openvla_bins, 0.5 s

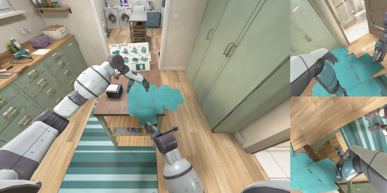R 19 199 753, -51 -52 69, 7 77 63, 0, tips 21 49 153, 30 67 155, 5 67 154. L -56 -46 765, -1 68 73, -99 10 -11, 119, tips 21 14 152, 30 -130 153, 6 -130 155. Base. Head 0 47. Camera 1546, 0 -68 -73

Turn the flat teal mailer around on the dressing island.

177 151 106 127 104 104 0 128 128 128 128 128 128 128 128 128 128 128 128 128 128 128 255 128 128 128 128 128 128 128 128 128 128 128 128 128 128
